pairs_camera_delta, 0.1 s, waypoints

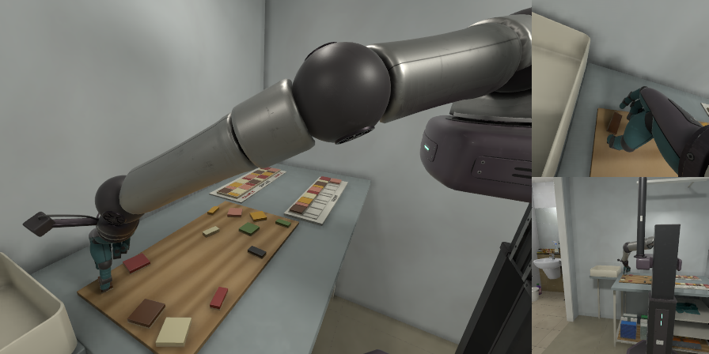R -343 202 498, -16 96 23, -64 -28 71, 39, tips 15 10 124, 15 84 125, 7 43 74, -10 40 66, -21 39 60. Base. Camera 1212, 2 -94 -35

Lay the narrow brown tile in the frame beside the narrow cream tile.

position x=-1 y=+1 z=+1 rotation rx=+0.0 ry=-0.2 rz=+0.1 thumb thumb_x=+0 thumb_y=+0 thumb_z=+0 index index_x=+0 index_y=+0 index_z=+0 middle middle_x=+0 middle_y=+0 middle_z=-1 ring ring_x=+0 ring_y=+0 ring_z=+0 little little_x=+0 little_y=+0 little_z=+0 | base forward=+0 left=+0 turn_left=+0.0
